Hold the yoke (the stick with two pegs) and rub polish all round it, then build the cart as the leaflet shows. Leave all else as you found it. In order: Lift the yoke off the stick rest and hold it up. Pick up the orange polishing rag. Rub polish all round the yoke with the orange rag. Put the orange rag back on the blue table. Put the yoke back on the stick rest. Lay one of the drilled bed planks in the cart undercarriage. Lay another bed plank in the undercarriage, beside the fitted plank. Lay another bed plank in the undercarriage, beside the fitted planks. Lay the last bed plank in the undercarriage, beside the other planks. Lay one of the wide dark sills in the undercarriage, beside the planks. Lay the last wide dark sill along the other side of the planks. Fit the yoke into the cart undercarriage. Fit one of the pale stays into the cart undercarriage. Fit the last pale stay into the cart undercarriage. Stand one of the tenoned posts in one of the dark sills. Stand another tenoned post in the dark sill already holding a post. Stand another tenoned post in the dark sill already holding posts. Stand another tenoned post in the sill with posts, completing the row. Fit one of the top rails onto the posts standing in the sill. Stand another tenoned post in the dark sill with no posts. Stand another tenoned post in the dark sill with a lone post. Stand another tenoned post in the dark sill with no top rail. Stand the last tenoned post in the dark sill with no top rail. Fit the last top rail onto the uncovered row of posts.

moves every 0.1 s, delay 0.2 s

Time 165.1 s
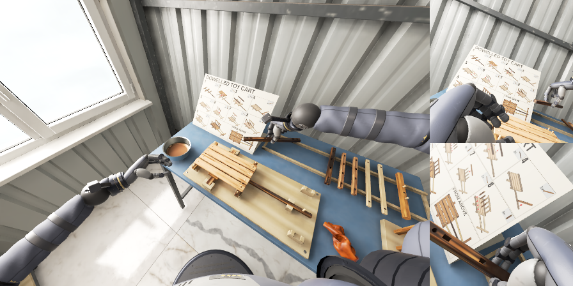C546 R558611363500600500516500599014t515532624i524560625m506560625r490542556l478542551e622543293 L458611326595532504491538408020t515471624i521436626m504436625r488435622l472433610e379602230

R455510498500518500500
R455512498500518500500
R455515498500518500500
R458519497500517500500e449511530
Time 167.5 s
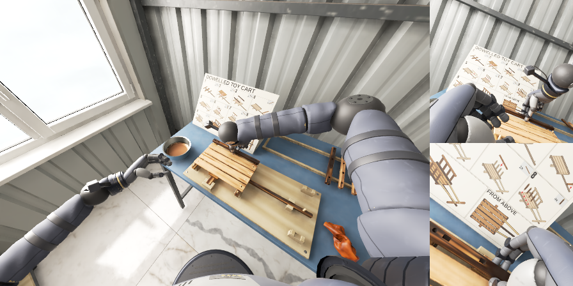C546 R526627361500600500558500581014t515532624i524560625m506560625r490542556l478542551e584550321 L458610326595532504491538408020t515471624i521436626m504436625r488435622l472433610e379602230

Rt500499500i500501500m500501500r500499500
Rt500497500i500502500m500502500r500499500
Rt500496500i500503500m500503500
Rt500495500i500504500m500504500
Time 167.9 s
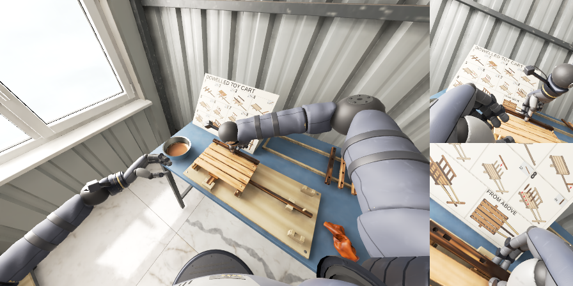C546 R526627362500600500558500581017t515531624i524562625m507562626r490542556l478542551e584550321 L458610326595532504491538408020t515471624i521436626m504436625r488435622l472433610e379602230

Rt500493501i500505500m500505500r500500503l500499504
Rt500493501r500499504l500499503
Rt500493501r500499507l501498505
Rl500500503
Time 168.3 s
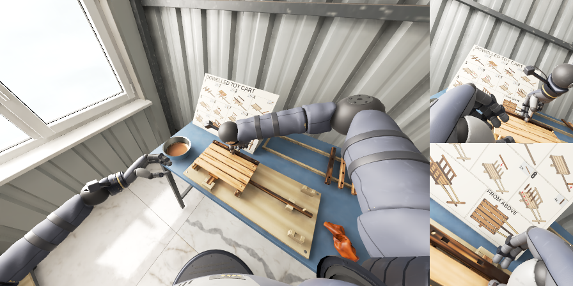C546 R526627362500600500558500581026t515527624i524567626m507568626r490541559l478541553e584550321 L458610326595532504491538408020t515471624i521436626m504436625r488435622l472433610e379602230

R500499500t500494501r500500504l500500503
R500491500
R503480500500499500500t500498500r500500502l500500502
R516472500500495500500t500503500l501500501
